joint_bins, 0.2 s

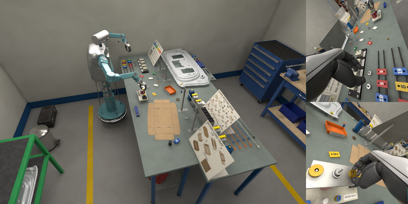R joints 68 83 -79 106 46 -60 71, 459 -502 142, 0 -1 -100, 83 -56 0, 11, tips 10 34 123, 24 63 125, 6 57 122. L joints 93 86 -88 115 107 -57 -27, 409 334 244, 0 -1 -100, -62 78 -1, 28, tips 15 -25 125, 24 -68 126, 6 -68 125. Torso joints 381. Base. Camera 168 -2106 1466, 18 70 -69, 97 -25 0

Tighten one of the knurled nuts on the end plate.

128 128 128 128 128 128 128 1 122 120 132 129 133 130 128 129 128 128 128 128 128 128 128 128 73 128 128 128 128 128 128 128 128 128 128 128 128 128
